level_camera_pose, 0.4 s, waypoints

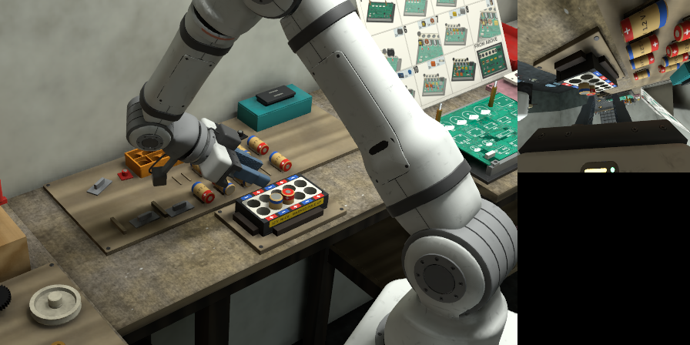R 37 768 1128, 76 58 30, -30 -10 95, 32. Camera 848, 3 56 83, 100 -5 0
R509692532576558530470490595032

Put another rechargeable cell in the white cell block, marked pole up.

R501692541550586507512485598032
